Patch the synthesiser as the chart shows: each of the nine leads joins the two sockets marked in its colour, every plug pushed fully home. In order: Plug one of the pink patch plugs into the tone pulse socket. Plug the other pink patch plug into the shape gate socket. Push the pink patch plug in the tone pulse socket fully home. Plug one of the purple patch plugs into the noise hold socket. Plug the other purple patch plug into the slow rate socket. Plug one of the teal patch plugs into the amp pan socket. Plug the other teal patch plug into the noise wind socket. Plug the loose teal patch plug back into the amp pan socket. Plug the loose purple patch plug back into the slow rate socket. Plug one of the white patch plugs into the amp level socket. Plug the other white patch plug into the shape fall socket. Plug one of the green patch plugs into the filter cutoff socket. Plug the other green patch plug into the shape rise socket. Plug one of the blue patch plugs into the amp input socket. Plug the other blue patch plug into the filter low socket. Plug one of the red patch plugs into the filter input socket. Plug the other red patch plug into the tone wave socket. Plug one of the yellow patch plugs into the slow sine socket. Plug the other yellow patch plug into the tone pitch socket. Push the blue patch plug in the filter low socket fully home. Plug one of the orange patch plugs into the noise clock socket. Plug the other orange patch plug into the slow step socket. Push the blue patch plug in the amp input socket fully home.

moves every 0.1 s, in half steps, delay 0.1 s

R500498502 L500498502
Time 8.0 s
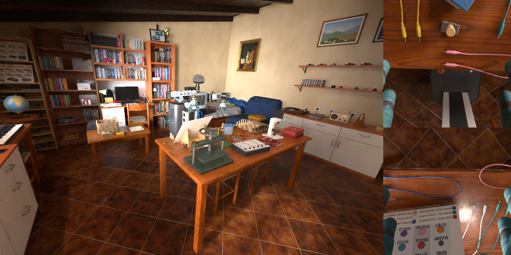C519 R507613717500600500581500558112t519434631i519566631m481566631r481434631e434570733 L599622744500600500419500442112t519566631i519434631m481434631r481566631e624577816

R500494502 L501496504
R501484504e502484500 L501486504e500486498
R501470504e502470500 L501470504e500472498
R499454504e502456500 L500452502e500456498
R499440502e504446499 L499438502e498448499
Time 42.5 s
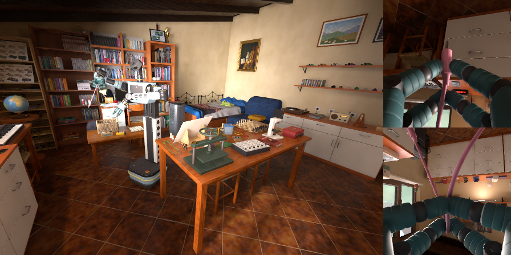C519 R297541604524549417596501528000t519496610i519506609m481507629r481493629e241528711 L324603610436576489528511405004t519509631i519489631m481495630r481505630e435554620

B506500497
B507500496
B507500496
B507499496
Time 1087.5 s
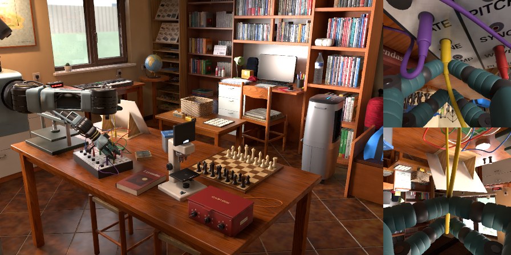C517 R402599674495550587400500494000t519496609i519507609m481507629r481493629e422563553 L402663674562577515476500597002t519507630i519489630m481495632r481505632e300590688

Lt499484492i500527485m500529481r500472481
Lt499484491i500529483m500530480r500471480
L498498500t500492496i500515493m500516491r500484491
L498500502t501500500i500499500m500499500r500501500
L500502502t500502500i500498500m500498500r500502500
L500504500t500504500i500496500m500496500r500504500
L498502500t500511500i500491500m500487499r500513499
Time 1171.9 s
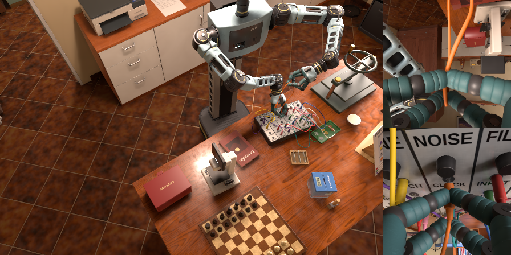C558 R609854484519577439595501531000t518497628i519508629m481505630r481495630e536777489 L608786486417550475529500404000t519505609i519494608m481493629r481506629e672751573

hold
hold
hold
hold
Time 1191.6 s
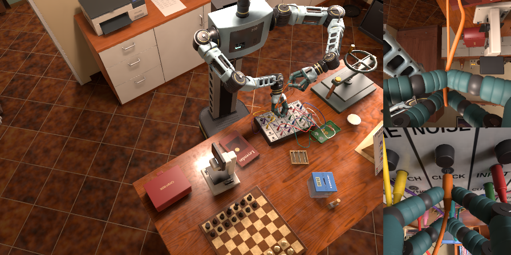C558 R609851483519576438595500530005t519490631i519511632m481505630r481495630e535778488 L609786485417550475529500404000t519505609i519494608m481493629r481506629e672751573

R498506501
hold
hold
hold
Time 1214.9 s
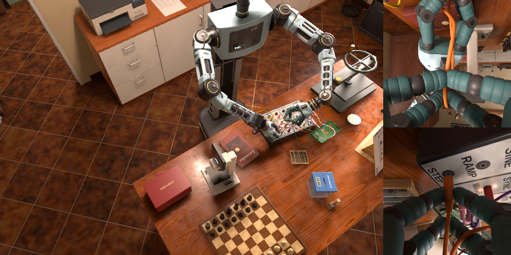C558 R598853449564577502499498600004t518492630i519512631m481505632r481496632e501770471 L606819453417550475529500404000t519505609i519494608m481493629r481506629e657768540

R496518499
R496514501
hold
hold
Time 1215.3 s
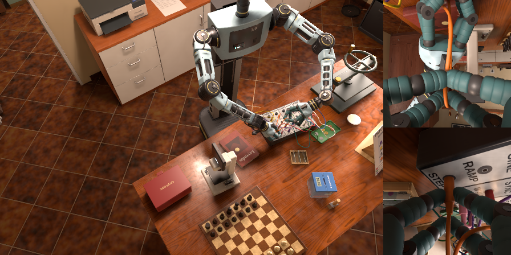C558 R598854449564577502499498600003t518492629i519512631m481505632r481496632e501772471 L606819453417550475529500404000t519505609i519494608m481493629r481506629e657768540

hold
R498502501
R498500501
R498496501
R496492501
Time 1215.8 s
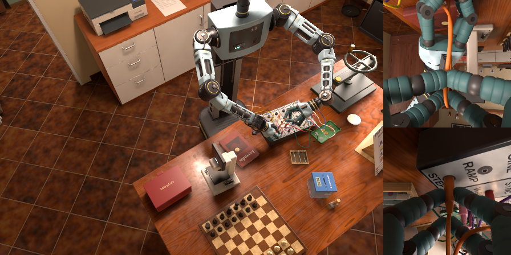C558 R598854449564577502499498600004t518492630i519512631m481505632r481496632e501772471 L606819453417550475529500404000t519505609i519494608m481493629r481506629e657768540

hold
hold
hold
R498496501t501525485i500460471r500539467 L503500503
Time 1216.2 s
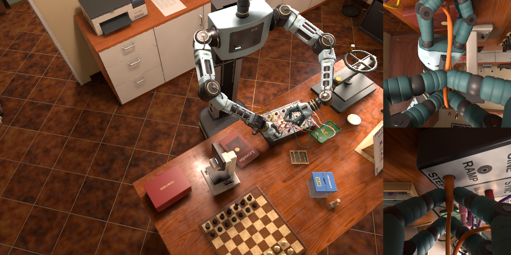C558 R598854449564577502499498600004t518492630i519512631m481505632r481496632e501771471 L606820453417550475529500404000t519505609i519494608m481493629r481506629e657768540

Rt501515491i500471482m500473480r500527480 L509502502
R498500501t500493500i500497496m500502496r500498496 L512504499
Rt500478502i500517500m500524500r500475500 L514506498
R498502501t500475501i500521500m500528500r500473500 L514506498
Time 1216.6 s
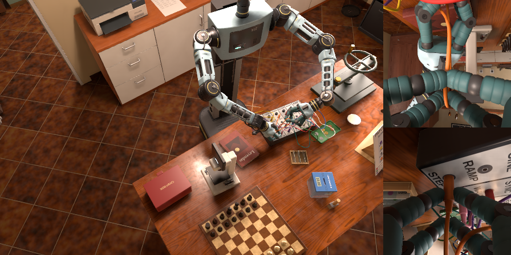C558 R598854449564576502499498600008t519489629i519513630m481507630r481494630e501771471 L608820452417550475529500404000t519505609i519494608m481493629r481506629e657768540

R499500502i500522500m500529500e508496500 L514506498
R497494503t500493500i500510500m500513500 L514506498
R495480504i500503500m500503500 L512504499
R488458503t500501500i500499500
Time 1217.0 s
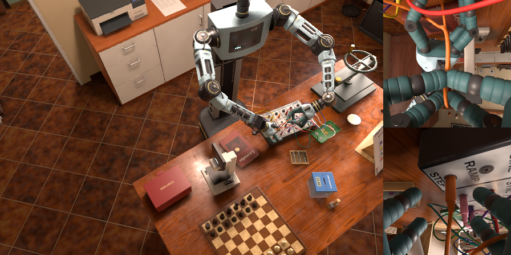C558 R598854449564577502499498600051t519467631i519534631m481534631r481469631e501771471 L610821452417550475529500404000t519505609i519494608m481493629r481506629e656769539

R486434502t500501500
R479416500i500499500
R472408497e461438486
R453408488e442440491
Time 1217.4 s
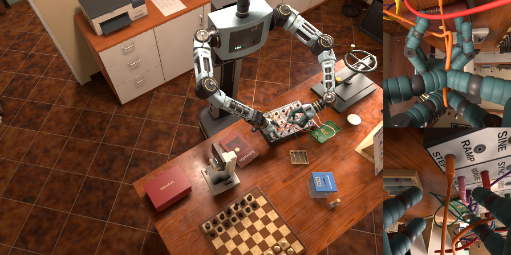C558 R595843449564577502499499600049t519468631i519533631m481533631r481468631e497763468 L611822452417550475529500404000t519505609i519494608m481493629r481506629e656769538

R436416480
R446442484
R466468491
L499500502
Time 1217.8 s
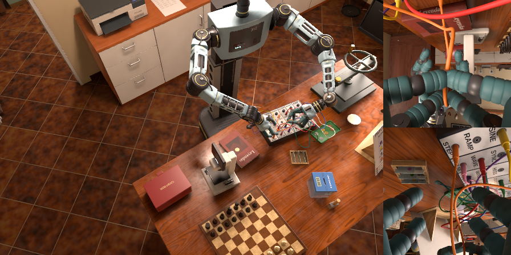C558 R587831446564577501499499600048t519468631i519533631m481532631r481468631e487754467 L611822452417550475529500404000t519505609i519494608m481493629r481506629e655769538

hold
hold
hold
hold
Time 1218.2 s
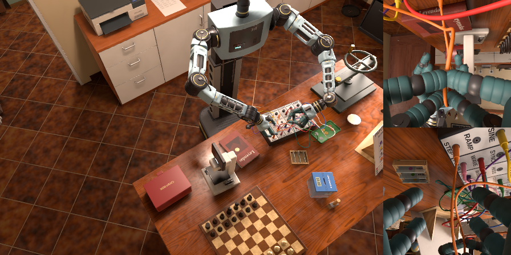C558 R586830445564577502499498600048t519468631i519533631m481532631r481468631e485754468 L611822452417550475529500404000t519505609i519494608m481493629r481506629e655769538

R499500502
hold
R501502502 L499498502
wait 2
R499498502
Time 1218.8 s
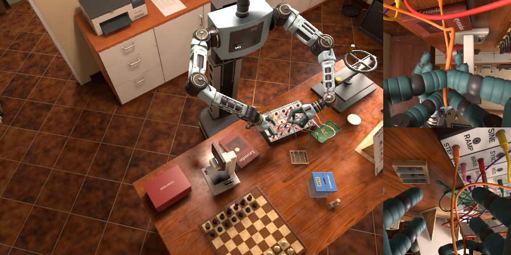C558 R586830445564577502499498600048t519468631i519533631m481532631r481468631e486754468 L611822452417550475529500404000t519505609i519494608m481493629r481506629e655769538

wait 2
R473468491
R447434479 L497498503
R430404472e430458511 L487498506500500494500
R429390474 L472496510505500486500
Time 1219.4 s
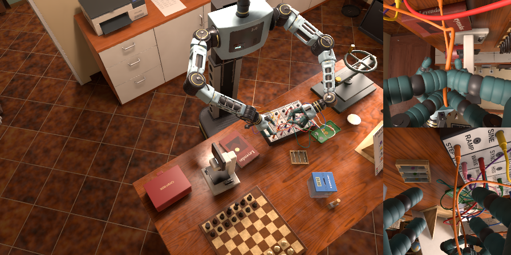C558 R583826444564577502499499600048t519468631i519533631m481532631r481468631e482753468 L611822452417550475529500404000t519505609i519494608m481493629r481506629e655769538

R431388482501502502500 L441496518510500468500
R431388492502508506500 L410496527514500453500
R425396512503518512500 L385498534517500441500
R415404532502528516500e427438543 L375504536519500435500
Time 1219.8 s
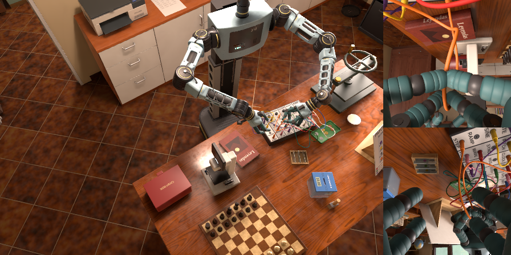C558 R571808440564577501501499600048t519468631i519532631m481532631r481468631e469744472 L603822454426563478529500404000t519505609i519494608m481493629r481506629e657763538

R409412548503536520500 L380524533519500435500
R407416555504540522500 L388548524518500437500
R410416558504542524500 L395570518517500439500
R414418557504540524500 L401578510516498444500
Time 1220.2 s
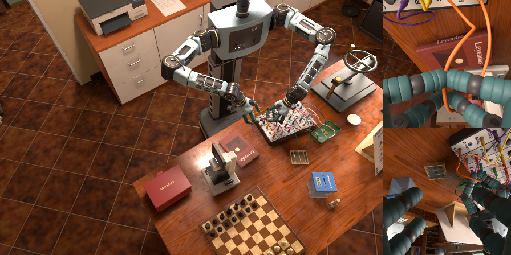C558 R556793446555583490519499598048t519468631i519532631m481532631r481468631e456735480 L583826459453587486529500404000t519505609i519494608m481493629r481506629e648748526

R426430549505534519500 L415570509513498451500e350496431
R442446539504526515500 L434556508510498462500
R464468527503516512500 L460532507506500476500
R485482514
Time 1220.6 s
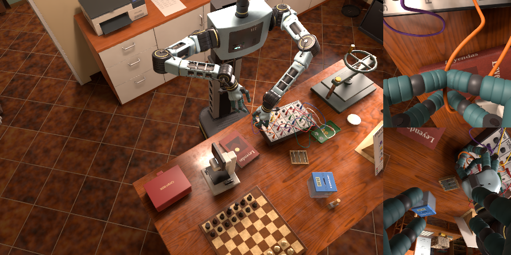C558 R543781453543588482539500592048t519468631i519532631m481532631r481468631e447733488 L569839460481598494529500404000t519505609i519494608m481493629r481506629e624746513

hold
hold
hold
hold
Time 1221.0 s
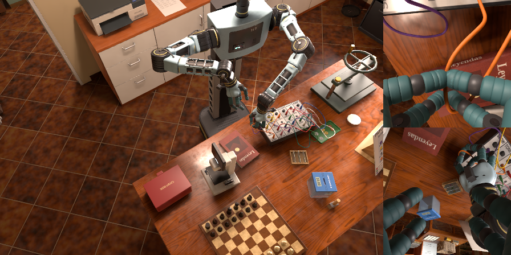C558 R541779455540590481542500591048t519468631i519532631m481532631r481468631e446732489 L567841461486599496529500404000t519505609i519494608m481493629r481506629e619747512

Lt500493497i500513490m500499501r500502501
Lt500507515i500495516m500478507r500521506
Lt500533525i500455526m500455506r500545506
Lt500560518i500443520m500451502r500549502
